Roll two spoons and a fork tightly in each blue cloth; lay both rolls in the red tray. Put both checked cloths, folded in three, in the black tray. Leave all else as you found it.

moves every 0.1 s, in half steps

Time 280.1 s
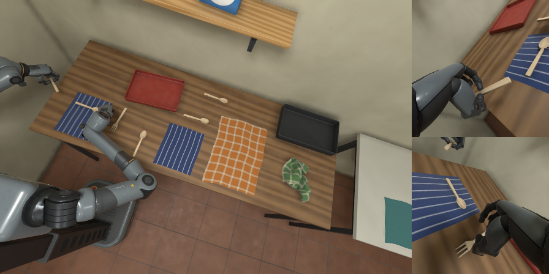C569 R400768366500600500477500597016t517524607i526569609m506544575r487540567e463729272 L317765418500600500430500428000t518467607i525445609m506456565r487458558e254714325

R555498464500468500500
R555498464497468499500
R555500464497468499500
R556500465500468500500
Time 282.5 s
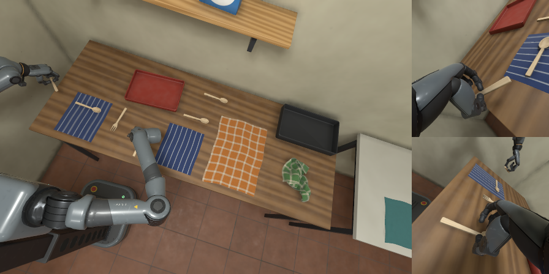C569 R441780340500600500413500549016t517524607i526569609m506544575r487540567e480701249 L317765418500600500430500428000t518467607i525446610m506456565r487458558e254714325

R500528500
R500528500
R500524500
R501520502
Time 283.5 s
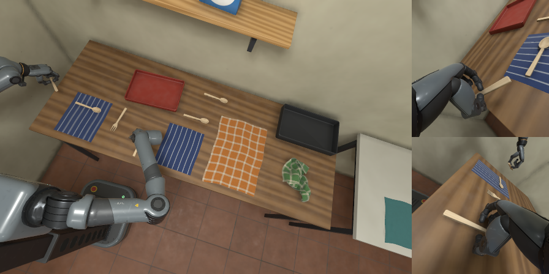C569 R441787340500600500413500549016t517524607i526569609m506544575r487540567e479706250 L317765418500600500430500428000t518467607i525446610m506456565r487458558e254714325

hold
hold
Ri499495500
Rt500501500
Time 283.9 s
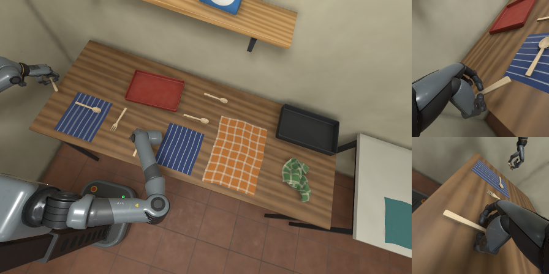C569 R441787340500600500413500549009t517528607i526564609m506544575r487540567e479706250 L317765418500600500430500428000t518467607i525446610m506456565r487458558e254714325

Rt500501500i499495500
Rt500503500i499495500
Rt500503500i500495500
Rt500503500i500495500
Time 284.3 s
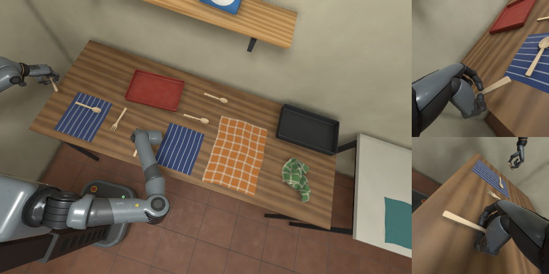C569 R441787340500600500413500549003t517531607i525557609m506544575r487540567e479706250 L317765418500600500430500428000t518467607i525446610m506456565r487458558e254714325

Rt500503500i500495500
Rt500501500i500498500
Rt500501499i500499499
Rt501503499i500498498m500500497r500500497
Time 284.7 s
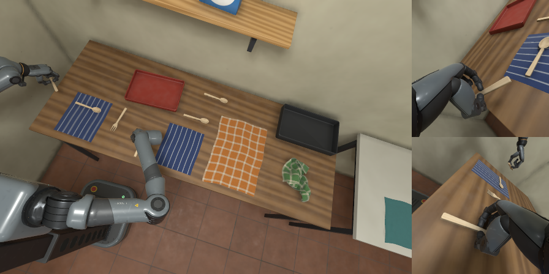C569 R441787340500600500413500549001t517532607i525555609m506544575r487540567e479706250 L317765418500600500430500428000t518467607i525446610m506456565r487458558e254714325

hold
Rt501504499i500496499m500500497r500500497
Rm500500497r500500497
Rm500500497r500500497
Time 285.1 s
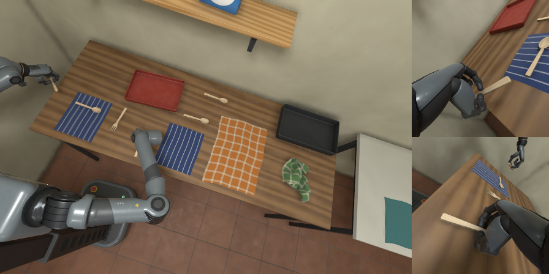C569 R441787340500600500413500549000t517533607i525554609m506544571r487540563e479706250 L317765418500600500430500428000t518467607i525446610m506456565r487458558e254714325

Rm500500497r500500497
R502496499
R502490499m500500497r500501498
R500484500
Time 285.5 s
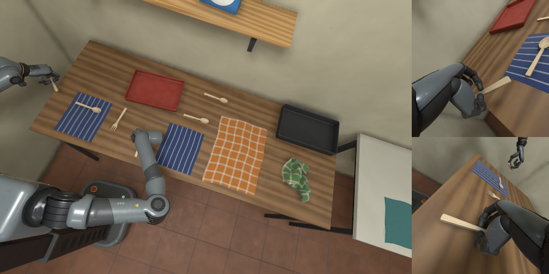C569 R441786340500600500413500549000t517533607i525554609m506544568r487541560e479705250 L317765418500600500430500428000t518467607i525446610m506456565r487458558e254714325

R497482499 Lt499497499i499505496
R497478499i500496498m500501499r500501499
R500474500
R501466502
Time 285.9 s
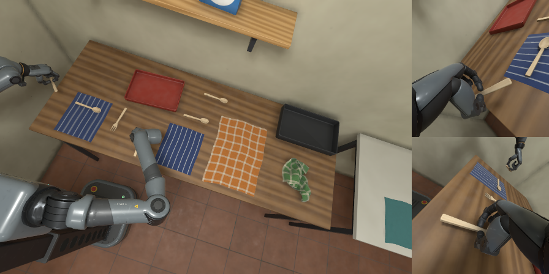C569 R441782340500600500413500549000t517533607i525554609m506544566r487542559e479703249 L317765418500600500430500428000t516468608i524447608m506456565r487458558e254714325

R498458501e506470499 Li500503498
R488448507500504500500
R475446516500510500500
R463462523500520500500
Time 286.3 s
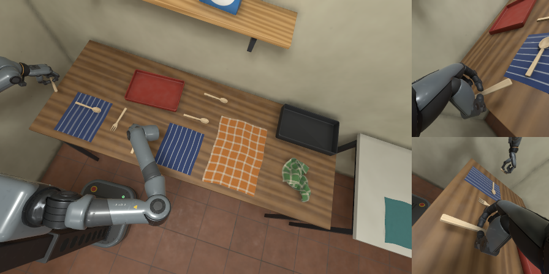C569 R438771342500600500414500552000t517533607i525554609m506545565r487542558e481697250 L317765418500600500430500428000t516468608i524447608m506456565r487458558e254714325

R456482527500530500500
R447494533501534502500
R444498535501534502500
R441500537500534500500 Lt502495498i500502499
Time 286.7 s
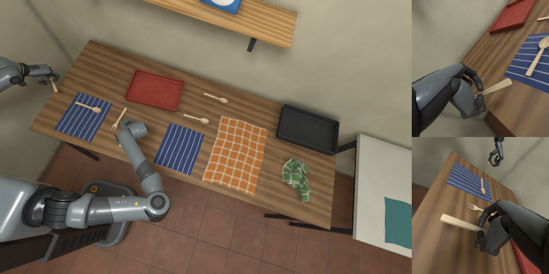C569 R429769348500600500427500568000t517533607i525554609m506545565r487542558e480701253 L317765418500600500430500428000t516468608i524447608m506456565r487458558e254714325

R441500537500536500500
R441500537501536502500
R441498537501536502500
R441500537500536500500
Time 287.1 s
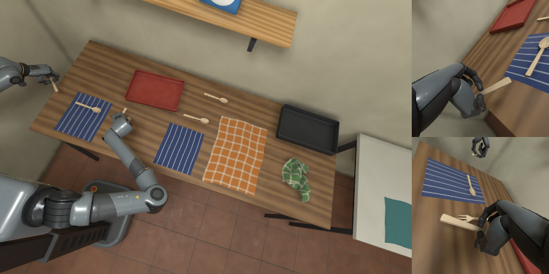C569 R415769357500600499449500586000t517533607i525554609m506545565r487542558e475714261 L317765418500600500430500428000t517467608i525446609m506456565r487458558e254714325

R442500536502536499500
R443500538502534499500
R441500537502534499500
R441500537500534500500
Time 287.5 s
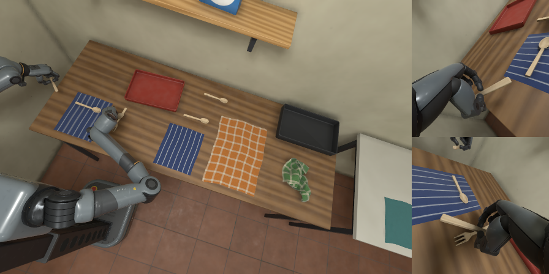C569 R402769365500600499473501596000t517533607i525554609m506545565r487542558e465727271 L317765418500600500430500428000t517467608i525446609m506456565r487458558e254714325

R441500537501534502500
R442500536503534501500
R442500536502536499500
R441500537500534500500
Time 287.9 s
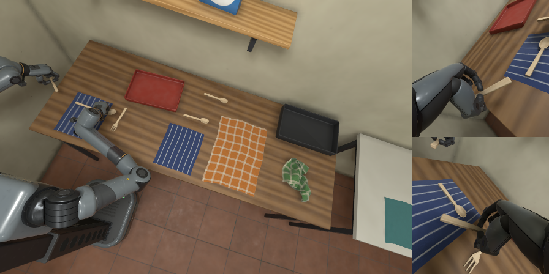C569 R390769373500600500499500600000t517533607i525554609m506545565r487542558e451735283 L317765418500600500430500428000t517467608i525446609m506456565r487458558e254714325

R441500537500534500500
R442500536500534500500
R442500536500534500500e426500555
R442500536500534500500
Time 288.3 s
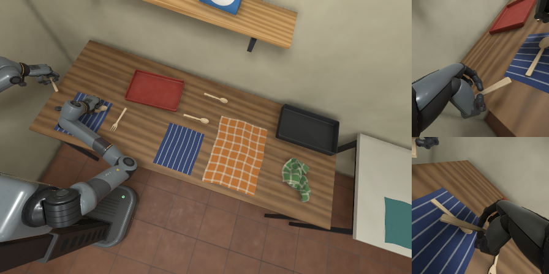C569 R379769380500600499522501598000t517533607i525554609m506545565r487542558e435737295 L317765418500600500430500428000t517467608i525446609m506456565r487458558e254714325

R444502535502534499500
R449508532500534500500
R458514526500530500500
R469530519500518500500
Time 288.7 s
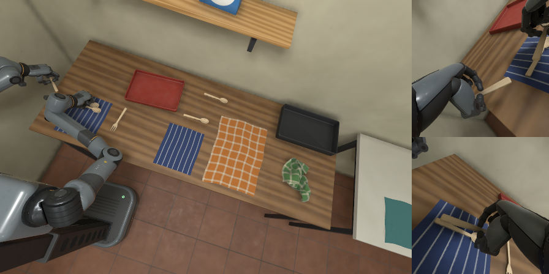C569 R366771388500600499548501588000t517533607i525554609m506545565r487542558e419736303 L317765418500600500430500428000t517467608i525446609m506456565r487458558e254714325

R481544512
R492544505
R498532501
R500518500
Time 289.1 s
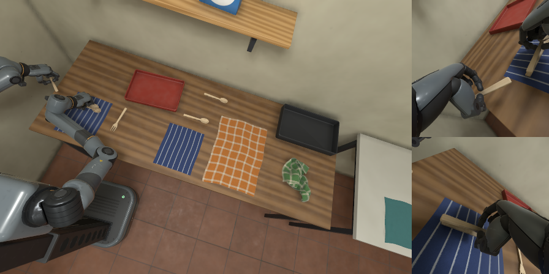C569 R363778390500600499550501586000t517533607i525554609m506545565r487542558e414736303 L317765418500600500430500428000t517467608i525446609m506456565r487458558e254714325

hold
hold
hold
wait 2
R502502499502504499500
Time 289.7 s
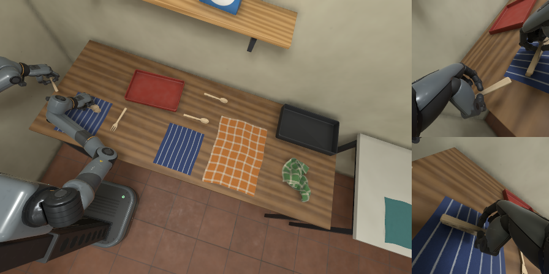C569 R363780390500600499550501587000t517533607i525554609m506545565r487542558e414736303 L317765418500600500430500428000t517467608i525446609m506456565r487458558e254714325

R502504499502506499500
R503508498500508500500
R503510498500508500500
R503510498500508500500
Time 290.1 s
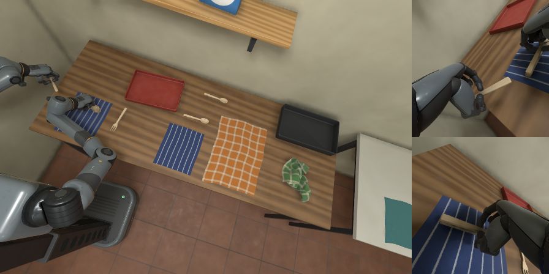C569 R364781390500600500554500584000t517533607i525554609m506545565r487542558e413737303 L317765418500600500430500428000t517467608i525446609m506456565r487458558e254714325

R503512498500508500500
R502512499
R499510498
R500506500
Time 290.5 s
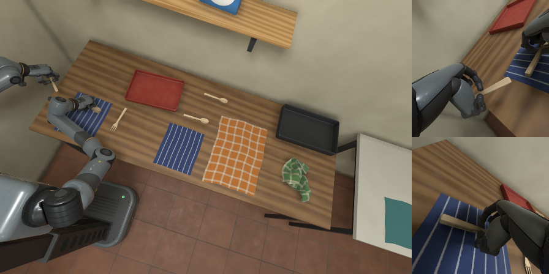C569 R364784390500600500558500582000t517533607i525554609m506545565r487542558e412737302 L317765418500600500430500428000t517467608i525446609m506456565r487458558e254714325

R500504500
R500502500
Rt500503500i500496497
hold
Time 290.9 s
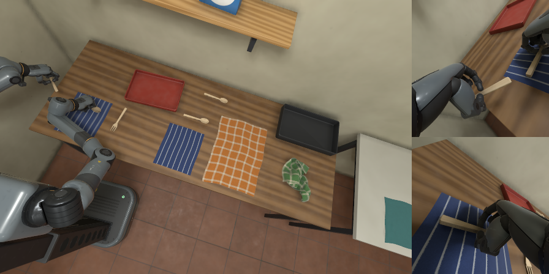C569 R364784390500600500557500582000t517533607i525554609m506545565r487542558e412737302 L317765418500600500430500428000t517467608i525446609m506456565r487458558e254714325

hold
Rt501502499i500497498
Rt500501500i500499500
Rt500500499i500501500
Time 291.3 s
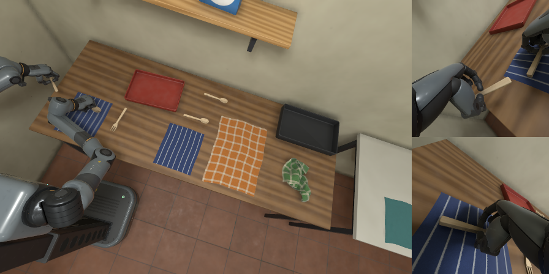C569 R364784390500600500557500582000t516532608i525553608m506545565r487542558e412737302 L317765418500600500430500428000t517467608i525446609m506456565r487458558e254714325

Rt500499500i500502500
Rt500498500i500503500
Rt500497500i500503500
Rt501493501i501508500m500500502r500499502
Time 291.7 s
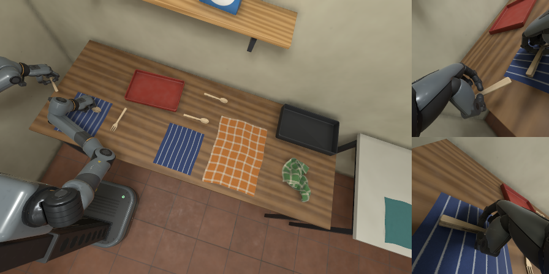C569 R364785390500600500557500582004t516530607i525556609m506545565r487542558e412737302 L317765418500600500430500428000t517467608i525446609m506456565r487458558e254714325

Rt501490500i501513500m500499505r500499505
Rt501494500m500500506r500499505
Rt500499499m500500506r500499505
Rt500501500m500500504r500499504
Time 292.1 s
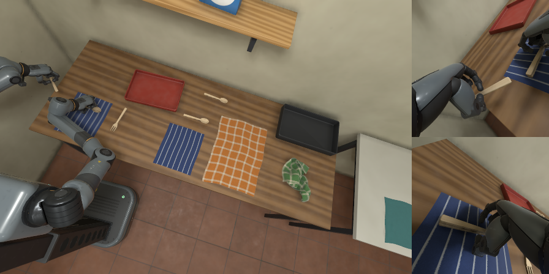C569 R364784390500600500557500582018t517522608i526568609m506544571r487541563e412737302 L317765418500600500430500428000t517467608i525446609m506456565r487458558e254714325

Rt500501500m500500503
hold
Rm500500501
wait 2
R502482499e509492506
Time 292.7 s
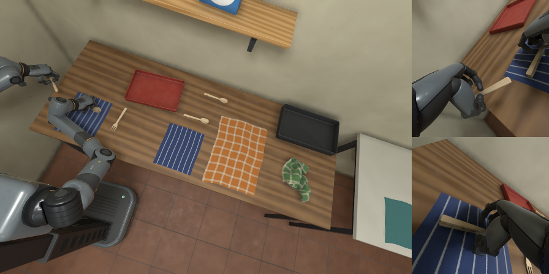C569 R364784390500600500557500582017t517523608i526569609m506544575r487540566e412737302 L317765418500600500430500428000t517467608i525446609m506456565r487458558e254714325

R502462499
R510440501
R522430501500498500500
R546442502500490500500
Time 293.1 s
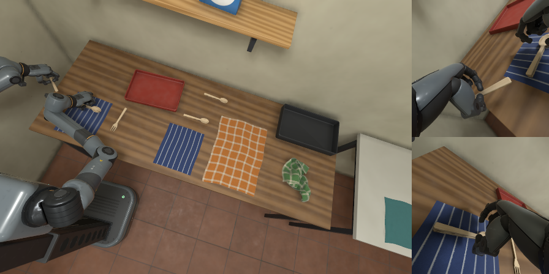C569 R367773390500600500557500582017t517523608i526569609m506544575r487540566e415735304 L317765418500600500430500428000t517467608i525446609m506456565r487458558e254714325

R569464504500482500500
R583480505500480500500
R586486506500480500500e574496480
R586490506500480500500e573492478
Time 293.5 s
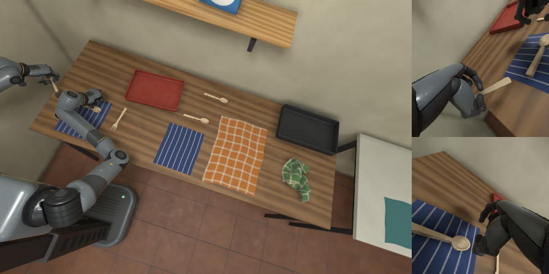C569 R383768391500600500545500589017t517523608i526569609m506544575r487540566e430735300 L317765418500600500430500428000t517467608i525446609m506456565r487458558e254714325

R583490505500482500500e567490475
R573492504500484500500
R563492503500486500500
R547494504500490500500
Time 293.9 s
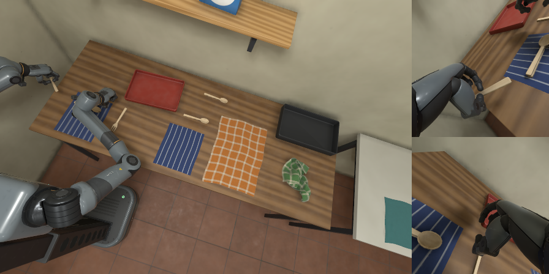C569 R399766392500600500533500594017t517523608i526569609m506544575r487540566e442733295 L317765418500600500430500428000t517467608i525446609m506456565r487458558e254714325

R530498503500494500500
R514498500500496500500
hold
R500500500
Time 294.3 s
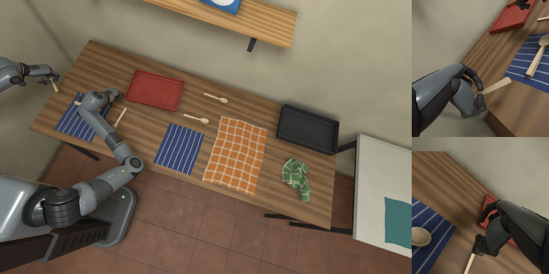C569 R403765392500600500530500595017t517523608i526569609m506544575r487540566e445733293 L317765418500600500430500428000t517467608i525446609m506456565r487458558e254714325

hold
L503500498
L515500491500494500500
L532502480500486500500
L553504467500476500500
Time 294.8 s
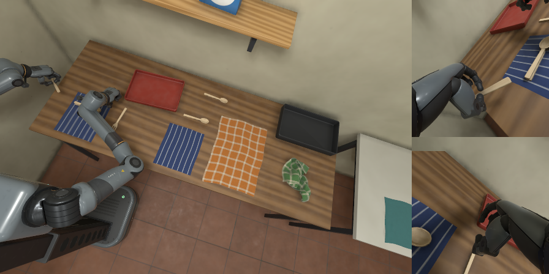C569 R403765392500600500530500595017t517523608i526569609m506544575r487540566e445733293 L321765416500600500434500425000t517467608i525446609m506456565r487458558e254715324

L566504459498470501500
L575504454500468500500
L575502454500468500500
L573504455500468500500
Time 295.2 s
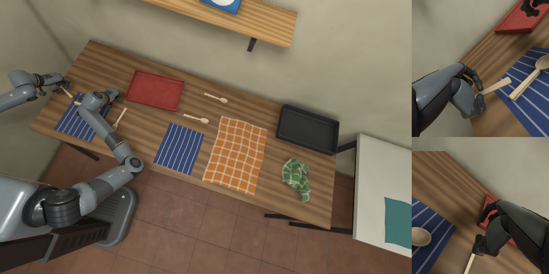C569 R403765392500600500530500595017t517523608i526569609m506544575r487540566e445733293 L336766406500600500453500412000t517467608i525446609m506456565r487458558e258722323

L572504457500468500500
L574504456500468500500
L574504456500468500500
L568508458500466500500
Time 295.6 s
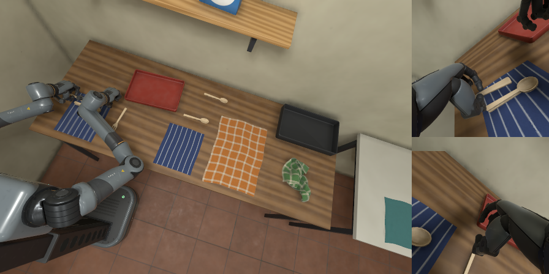C569 R403765392500600500530500595017t517523608i526569609m506544575r487540566e445733293 L352767397500600500475500403000t517467608i525446609m506456565r487458558e269731325

L558514464500470500500
L541528475500482500500
L524542485
L510542494
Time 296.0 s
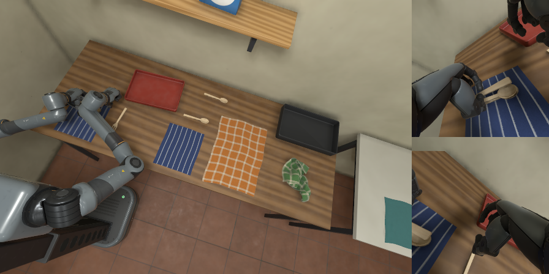C569 R403765392500600500530500595017t517523608i526569609m506544575r487540566e445733293 L361773391500600500489500401000t517467608i525446609m506456565r487458558e278737324

L502532499500500500500
hold
hold
L500500500
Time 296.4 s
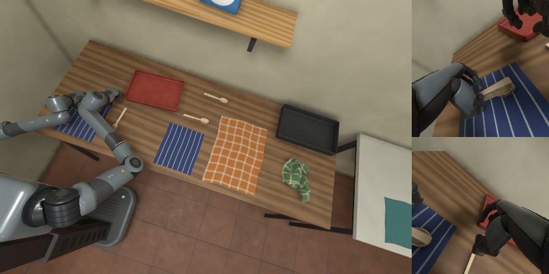C569 R403765392500600500530500595017t517523608i526569609m506544575r487540566e445733293 L362777391500600500489500401000t517467608i525446609m506456565r487458558e279738323

hold
hold
hold
L500502500500498500500
L500506500
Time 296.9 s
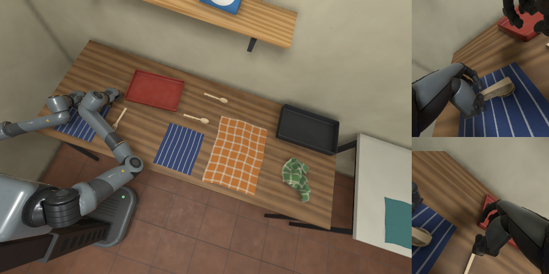C569 R403765392500600500530500595017t517523608i526569609m506544575r487540566e445733293 L361778391500600500490500400000t517467608i525446609m506456565r487458558e279738323

L498510501500498500500e498496501
L498510501500498500500
L498512501
L498514501500498500500
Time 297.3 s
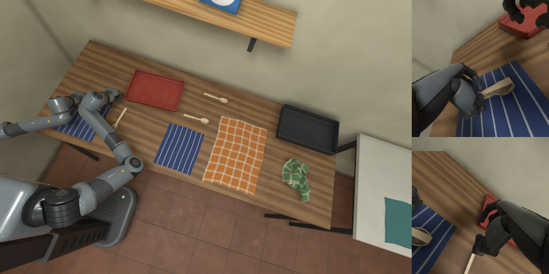C569 R403765392500600500530500595017t517523608i526569609m506544575r487540566e445732293 L361780391500600500491500400000t517467608i525446609m506456565r487458558e279738323

L498512501
L499510498
L499510498
L499512498
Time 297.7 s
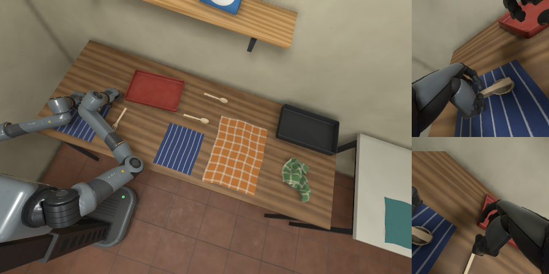C569 R403765392500600500530500595017t517523608i526569609m506544575r487540566e445732293 L361781391500600501492501400000t517467607i525446609m506456565r487458558e279738323

hold
hold
hold
Lt501498499i500503499
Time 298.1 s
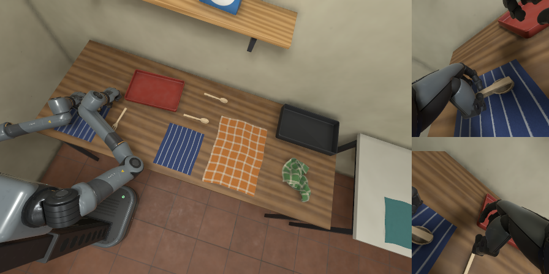C569 R403765392500600500530500595017t517523608i526569609m506544575r487540566e445732293 L361781391500600501492501400000t517466606i525445609m506456565r487458558e279738322

Lt500499500i500501500
Lt500501500i500499500
hold
Lt500503501i500498500
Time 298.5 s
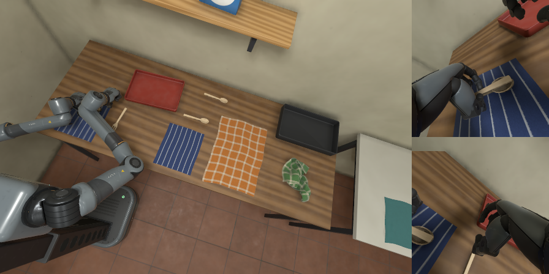C569 R403765392500600500530500595017t517523608i526569609m506544575r487540566e445733293 L361782391500600500492500400001t517467606i525444609m506456565r487458558e279738322

Lt500503501i500497500
Lt500507501i501492500m500500502r500500501
Lt500510501i501487499m500501505r500501505
Lt500507501i501490499m500500506r500502506
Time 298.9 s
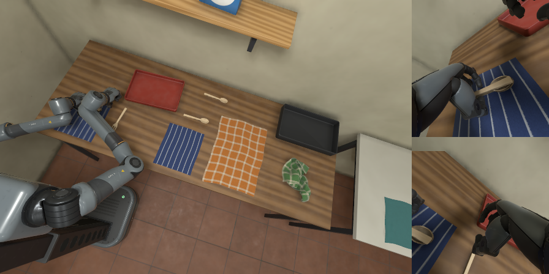C569 R403765392500600500530500595017t517523608i526569609m506544575r487540566e445732293 L361782391500600500492500400014t517476607i526434609m506457568r487459560e279738322

Lt500503500m500500506r500501506
Li500499500m500500505r500500504
Lr500500503
Lm500500502
hold
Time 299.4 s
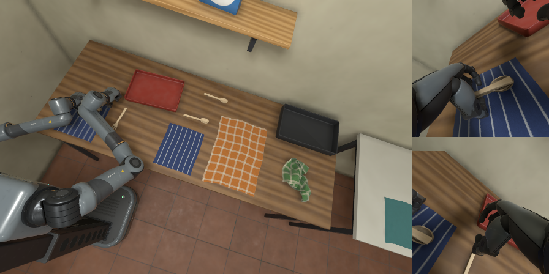C569 R403765392500600500530500595017t517523608i526569609m506544575r487540566e445732293 L361782391500600500492500400016t517477607i526431608m506457574r487460566e279738322

hold
L500482500
L498462501
L492442505500502500500
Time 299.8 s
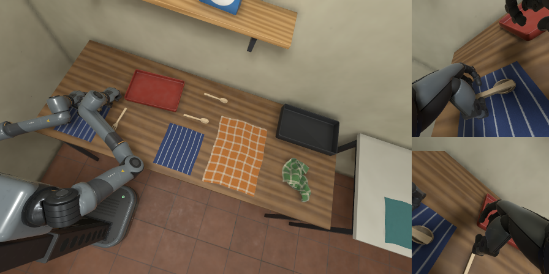C569 R403765392500600500530500595017t517523608i526569609m506544575r487540566e445732293 L361777391500600500492500400017t517477607i526431609m506457575r487460566e279738323

L481434514500504500500
L462446530500510500500
L446468545500516500500e455468511
L437484553500520500500
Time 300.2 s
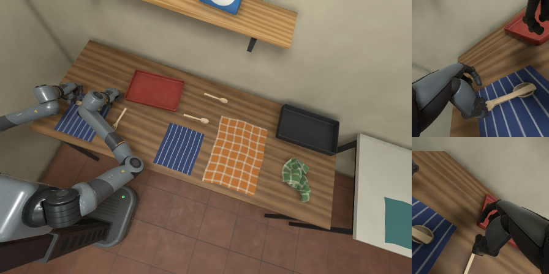C569 R403765392500600500530500595017t517523608i526569609m506544575r487540566e445733293 L352767399500600500483500401017t517477607i526431609m506457575r487460566e273733325

L435488554500520500500
L442492547500516500500
L453494538500512500500
L466494528500510500500
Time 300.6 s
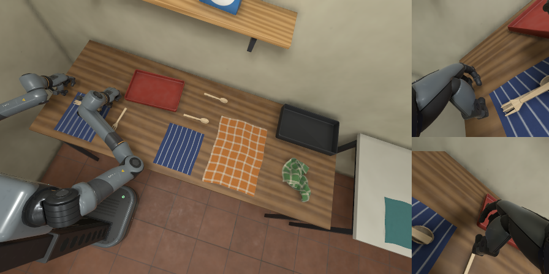C569 R403765392500600500530500595017t517523608i526569609m506544575r487540566e445733293 L340766409500600500472500404017t517477607i526431609m506457575r487460566e265727326

L477496519500506500500
L489498509
hold
hold
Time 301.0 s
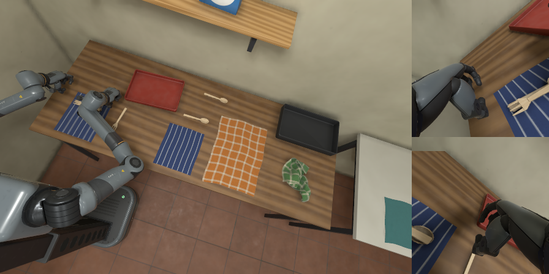C569 R403765392500600500530500595017t517523608i526569609m506544575r487540566e445733293 L338765410500600500470500405017t517477607i526431609m506457575r487460566e264726326

hold
L500500500
L500502500500502500500
hold
hold
